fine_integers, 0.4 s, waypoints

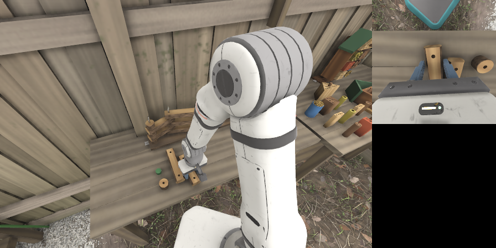R 306 230 34, 0 0 -100, -68 74 0, 48. Base. Head 16 48. Camera 0 172 713, 64 18 -74, 27 -96 0
30608,23002,3419,-11419,29231,-25,4778,0,0,0,2764,8378

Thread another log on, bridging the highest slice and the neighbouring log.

30644,23027,1918,-11430,29209,-6,4778,19,1,0,2742,8380
